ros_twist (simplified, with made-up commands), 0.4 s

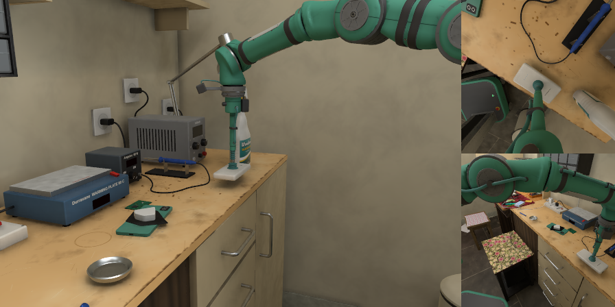R 318 -711 44, 0 0 -100, 0 -100 0, 0. Camera 756 256 326, -40 -89 -22, -91 41 0

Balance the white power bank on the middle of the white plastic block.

twist: {linear: {x: 0.166, y: 0.106, z: 0.080}, angular: {x: 0.00, y: 0.00, z: 0.00}}
gripper: {position: 0.000}
